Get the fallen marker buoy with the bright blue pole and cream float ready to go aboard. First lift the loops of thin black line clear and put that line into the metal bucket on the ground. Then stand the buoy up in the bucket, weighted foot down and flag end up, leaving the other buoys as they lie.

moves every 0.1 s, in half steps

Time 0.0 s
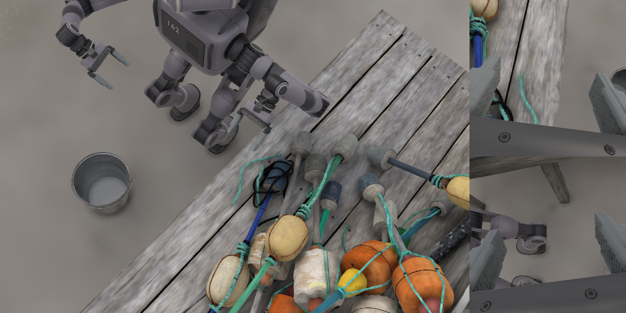C566 R439863480572563472450519415094e394866557 L545854417455563437426513566094e618871466

hold
E490496
E465488
E436478
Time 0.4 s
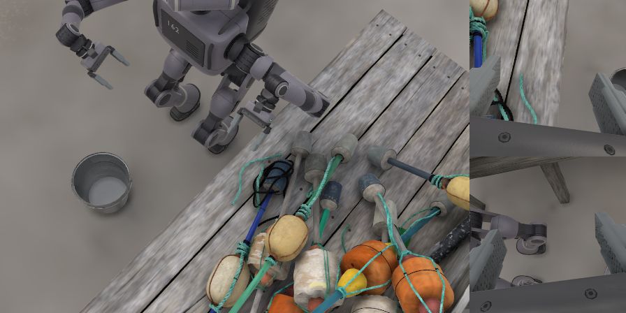C566 R439863480572563472450519415094e394866557 L545854417455563437426513566094e618871466

E417472
E419473
E443481
hold
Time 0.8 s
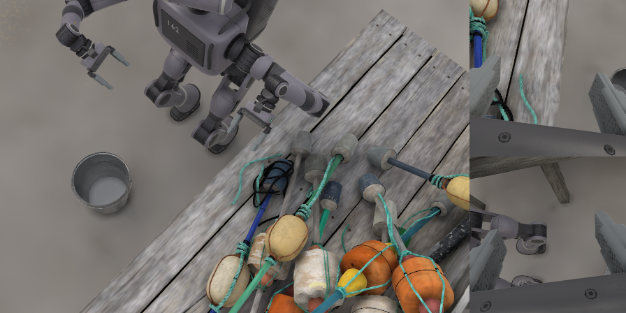C566 R439863480572563472450519415094e394866557 L545854417455563437426513566094e618871466

hold
hold
hold
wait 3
R500496500 L500496500
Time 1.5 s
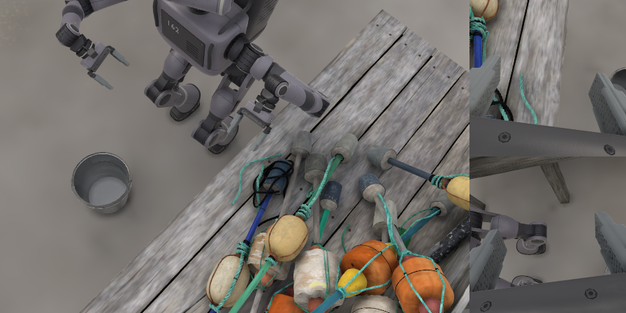C566 R439863480572563472450519415094e394866557 L545854417455563437426513566094e618871466

R500486500e500486500 L500486500e500486500
R500474500e500472500 L500474500e500472502
R500464500e500462500 L500464500e500462502
R500456500e500458500 L500456500e500458498
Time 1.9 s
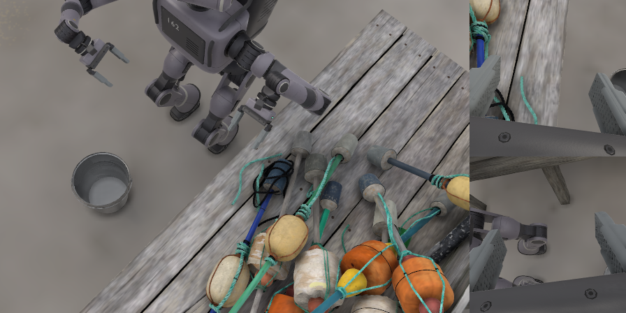C566 R439858480572563472450519415094e394860557 L545848417455563437426513566094e618865466

R500448500e502452498 L500448500e496452493
R500450500e500454498 L500450500e497454495
R500456500e500456500 L500456500e500456500
R500460500e500460500 L500460500e500458502
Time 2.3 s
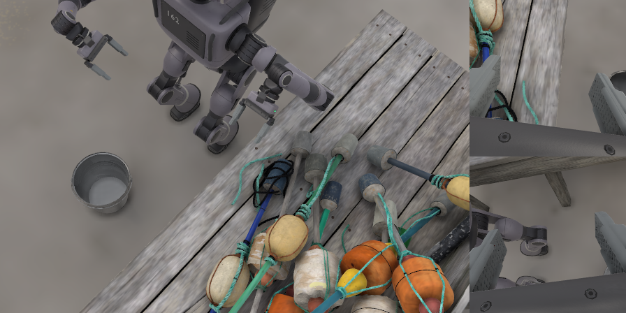C566 R439847480572563472450519415094e394850557 L545837417455563437426513566094e618855465

R500460500e500460500 L500460500e500460502
R500456500e500456500 L500456500e500456500
R500458500e500456500 L500456500e500456500
R500458500e500458500 L500458500e500458500
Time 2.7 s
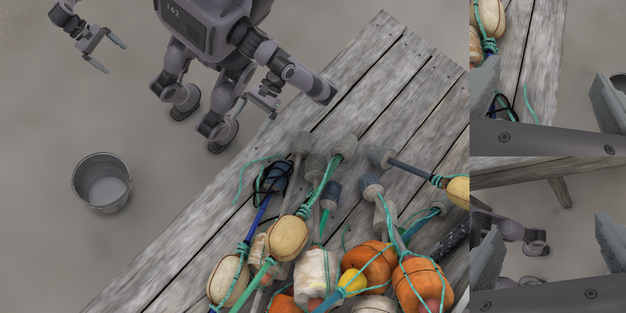C566 R439837480572563472450519415094e394840557 L545827417455563437426513566094e618845465

R500460500e500460500 L500460500e500460502
R500458500e500458500 L500458500e500458502
R500456500e500456500 L500456500e500456500
R500456500e500456500 L500456500e500456500
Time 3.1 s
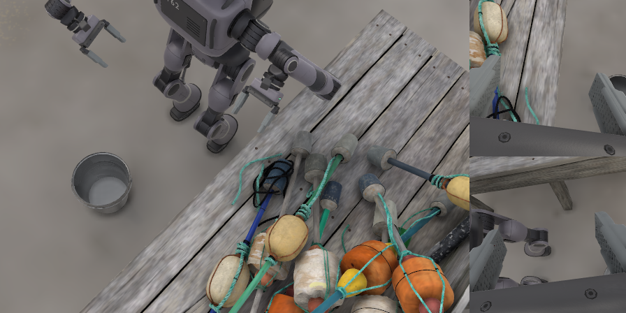C566 R439828480572563472450519415094e394831557 L545818417455563437426513566094e618836465

R500458500e500456500 L500458500e500456500
R500462500e500460500 L500460500e500460502
R500468500e498464502 L500468500e501464506
R500478500e499474504 L500480500e504474507
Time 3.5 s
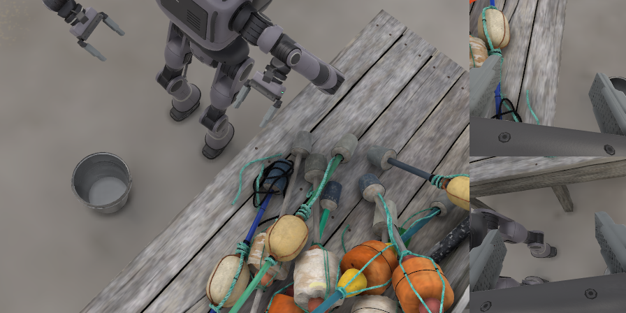C566 R439819480572563472450519415094e394822557 L545809417455563437426513566094e618827466

L500490500e500490502
R500498500 Le500496500
hold
hold
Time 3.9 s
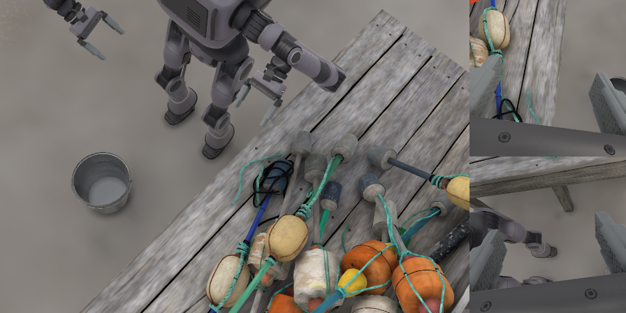C566 R439818480572563472450519415094e394820557 L545808417455563437426513566094e619825467

hold
L515510493501492504500
R500498500 L531524483504482509500
L547540473507470515500
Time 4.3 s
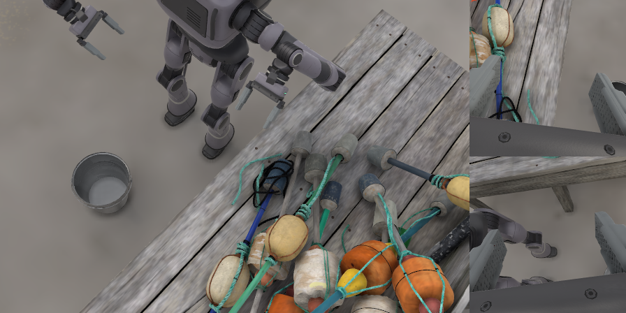C566 R439818480572563472450519415094e394820557 L548811415457563435422510561094e620828469

L562552465508460519500
L575560460509454523500e503558551
L582568457512450526500
L577572460512448526500
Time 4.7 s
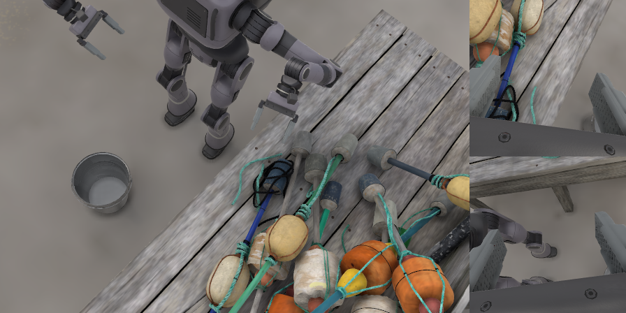C566 R439818480572563472450519415094e394820557 L564824406470562427406491532094e621839481

L569572470513446522500
L558574483514444517500
L547576491514444515500
L536580504515444513500
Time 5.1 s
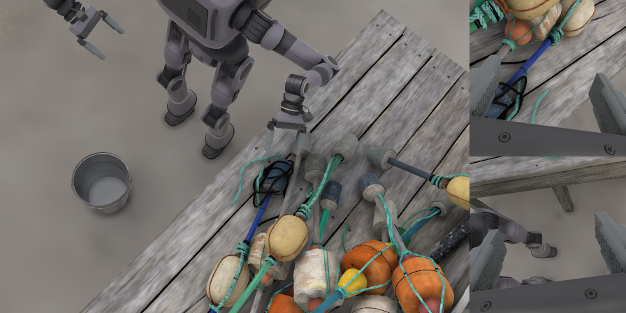C566 R439818480572563472450519415094e394820557 L577840401492566426404475489094e621845488

L526580515517444511500
L514580524518444506500e502492489
L505582532520442506500e501486477
L498582537520442506500e498484466
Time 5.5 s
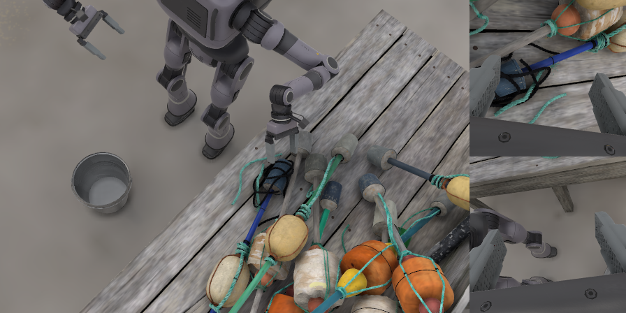C566 R439818480572563472450519415094e394820557 L581859406518576438420475446094e620844486

L495580540519444504500e497480458
L495574540519450504500e492484457
L494566536517454504500e489490459
L494550528513464503500e492488467
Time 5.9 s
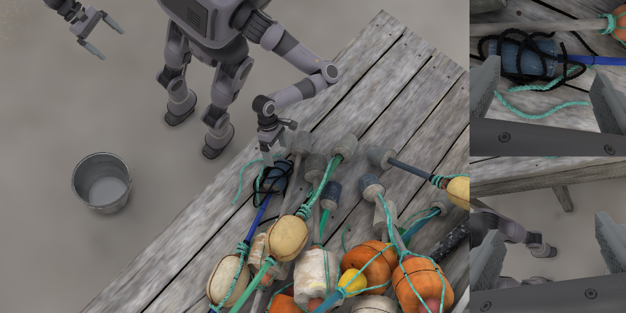C566 R439818480572563472450519415094e394820557 L580876414537584460448482417094e619841477

L496534519509476502500e495488477
L498518511506488501500
L499504504502496502500
L498500500
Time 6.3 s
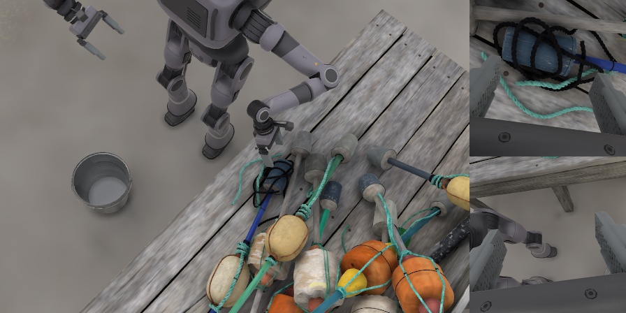C566 R439818480572563472450519415094e394820557 L580880417540586468458486410094e618839474

hold
L500504498500500500480
L501524494
L502548489500502500500
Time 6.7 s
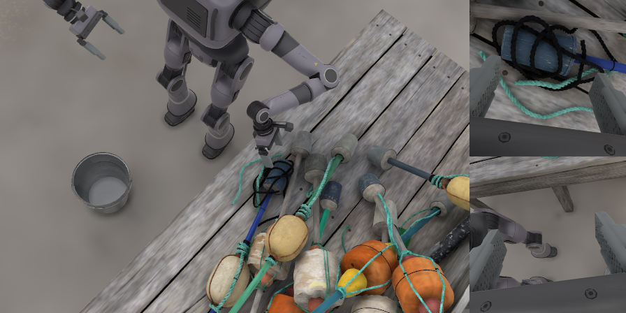C566 R439818480572563472450519415094e394820557 L580883417540586468458486410086e618839474

L503572485
L504588481
L508582480
L512564483e494502493
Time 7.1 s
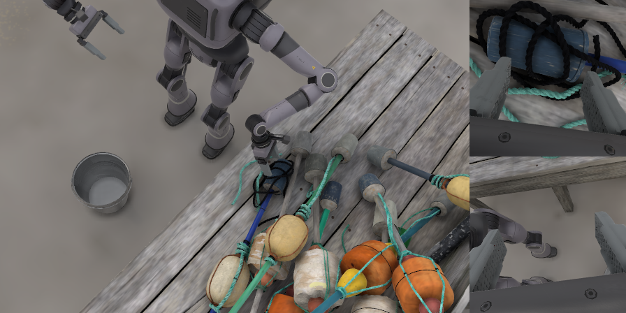C566 R439818480572563472450519415094e394820557 L581900413540586468458486410074e617841472

L515548486
L513536487
L509520494
L502506498
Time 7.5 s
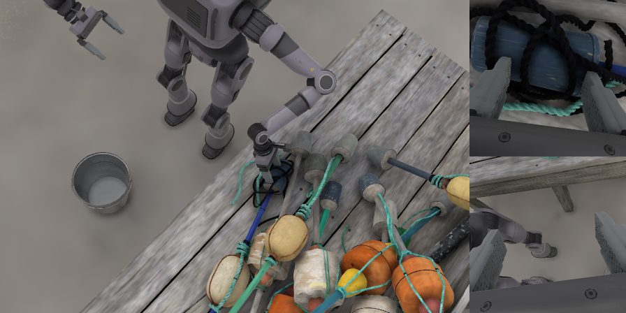C566 R439818480572563472450519415094e394820557 L584908410540586468458486410074e616842472

L500500500
L500498500500502500460
L500500500500502500460
L500500500500500500460
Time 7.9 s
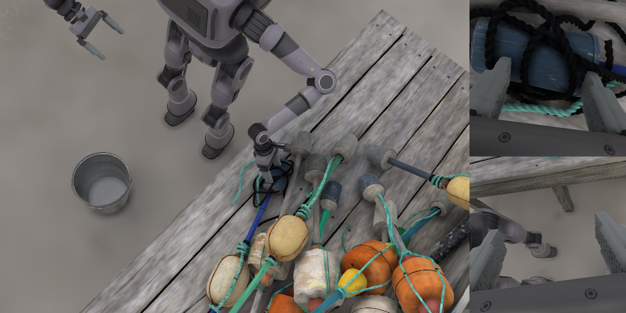C566 R439818480572563472450519415094e394820557 L584908410540586467457486411074e616841472

L500500500500498500460
L500500500500500500490
L500500500500500500490
L500500500500500500490
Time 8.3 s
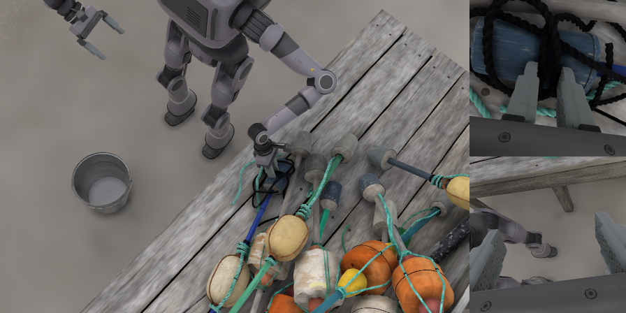C566 R439818480572563472450519415094e394820557 L584908410540586467457486411023e616842472

L500500500500500500490
L500500500500500500490
L500500500500500500492
L500500500500500500492
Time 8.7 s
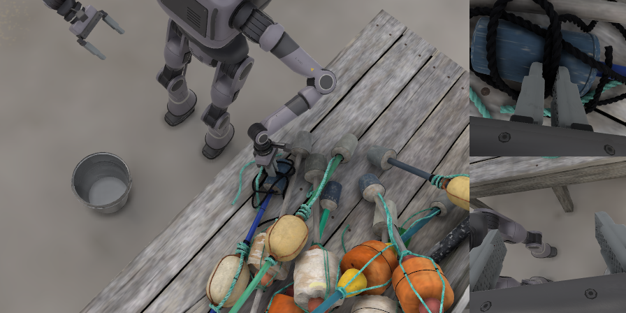C566 R439818480572563472450519415094e394820557 L584908410540586467457486411014e616842472

L500500500500500500493
L500500500500500500493
L500500500500500500493
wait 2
R486502518500502500500 L500478498
R469502536500506500500 L500456498
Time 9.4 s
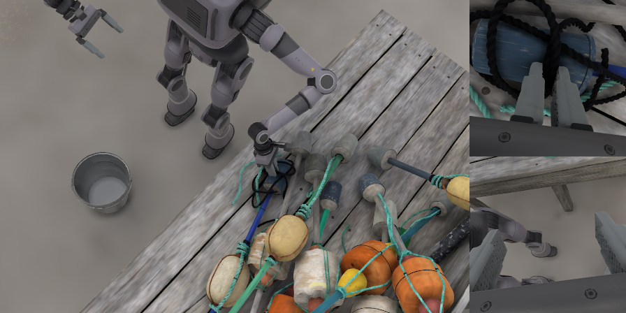C566 R437818482572563471449519416094e393820559 L584905410540586468457486411014e616841472

R461502546500506500500 L500438500498502500500
R464504541500506500500 L502428500497502503500
R481502525 L500422498495504507500
L497414497492508512500
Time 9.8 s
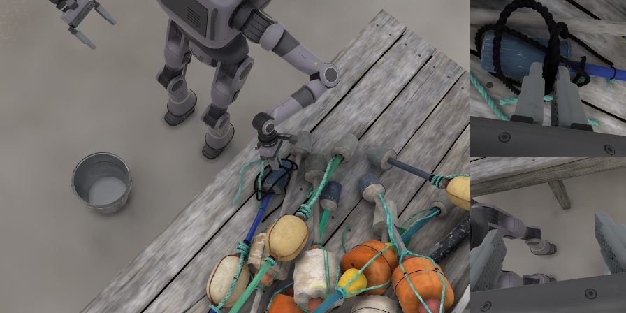C566 R431818489571563468446519418094e390822568 L583888410535587464455482412014e619840476

R500500500 L495404495489510515500
L492400494488512517500
L490398494486514520500e503512524
L490402492485514522500e499512515
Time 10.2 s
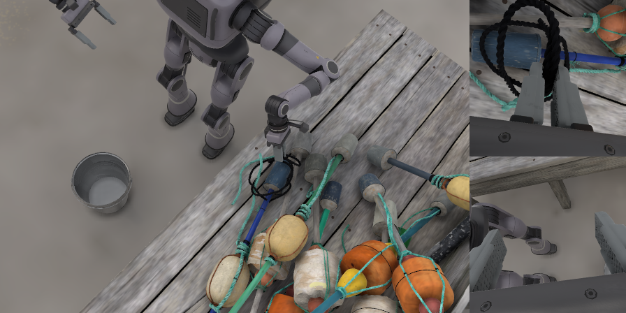C566 R431818489571563469446519418094e390822568 L581866409518587454451467419014e620842482

L485406487483516524500e495514505
L478414483483518526500
L471426480483518526500
L468436477481516527500
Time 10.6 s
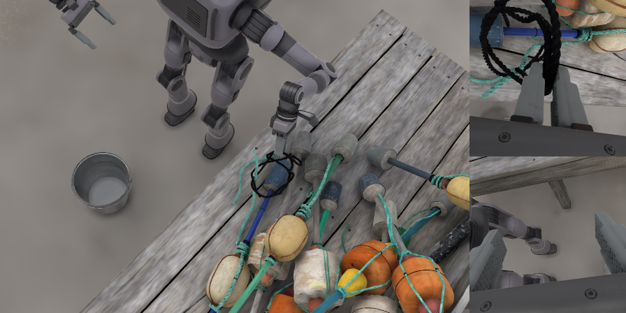C566 R431818489571563469446519418094e390822568 L577850406498583444449451429014e618845481

L466438477481516527500
L464440477483518526500
L464440477481518525500
L466442477481518525500
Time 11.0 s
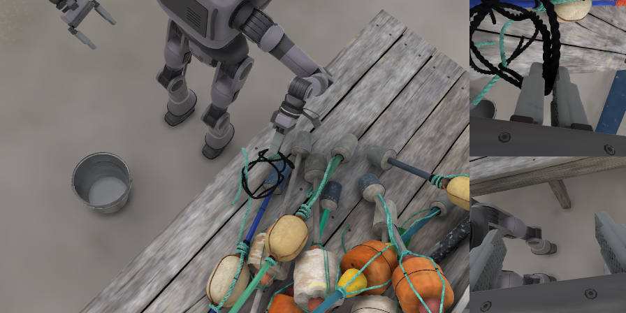C566 R431818489571563469446519418094e390822568 L568835400472571435453431445014e616847477

L466440477481518527500
L466440479483516526500e492500483
L466440479483516526500e494498483
L466438479481518527500e492500481
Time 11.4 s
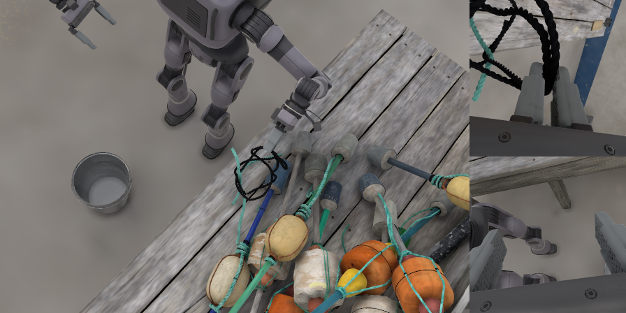C566 R431819489571563469446519418094e390822568 L561822395450555433462417460014e614847473

L467438481481518527500
R500500500 L467440483483516526500
L472446484485514524500
L478458486488512519500
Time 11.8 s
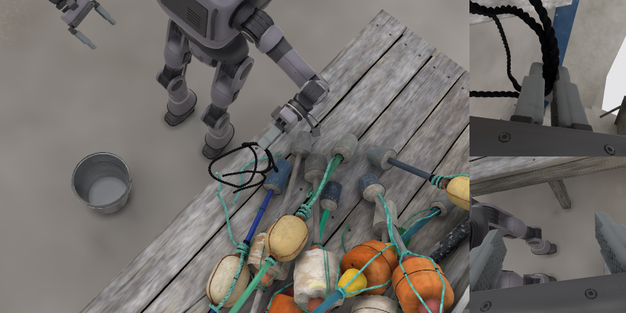C566 R431819489571563469446519418094e390822568 L555810392435538434473408472014e611846468

L488476492492508512500
hold
L500500500498500500500
hold
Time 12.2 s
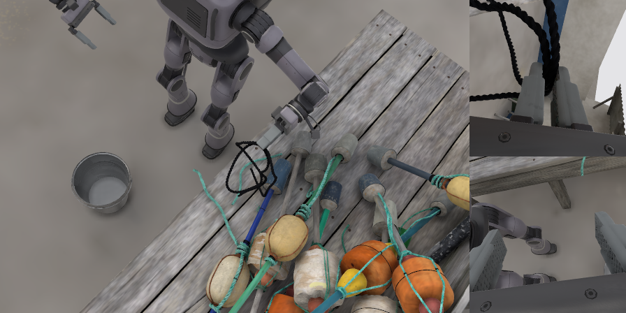C566 R431819489571563469446519418094e390822568 L553807391431533435477406476014e611846467

hold
hold
hold
hold
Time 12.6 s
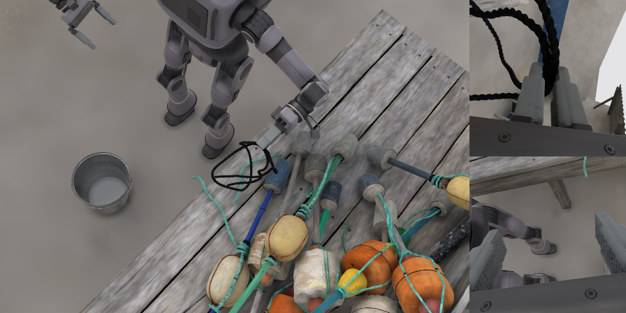C566 R431819489571563469446519418094e390822568 L553807391431533435477406476014e611846467

hold
hold
hold
hold
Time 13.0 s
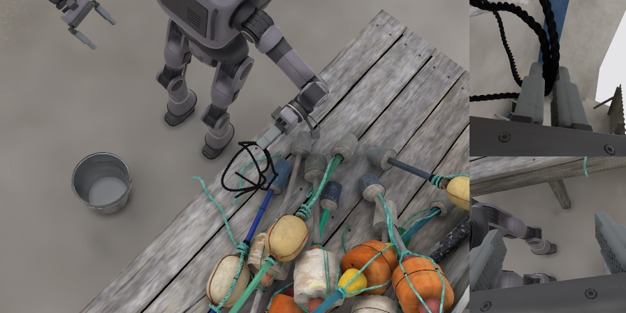C566 R431819489571563469446519418094e390822568 L553807391431533435477406476014e611846467

hold
hold
hold
hold
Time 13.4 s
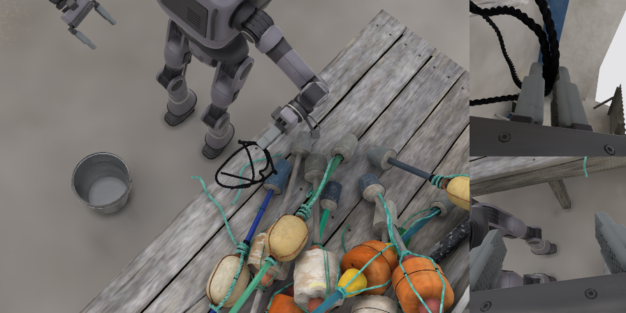C566 R431819489571563469446519418094e390822568 L553807391431533435477406476014e611846467

hold
hold
hold
hold
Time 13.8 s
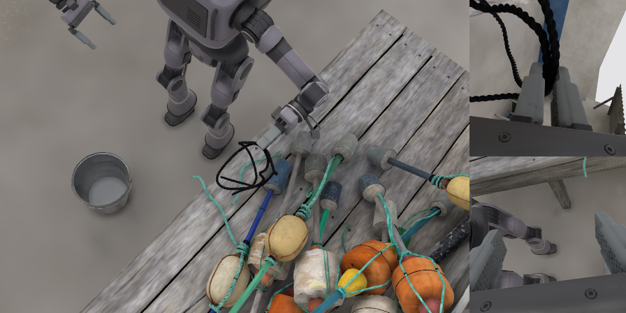C566 R431819489571563469446519418094e390822568 L553807391431533435477406476014e611846467

hold
hold
hold
hold
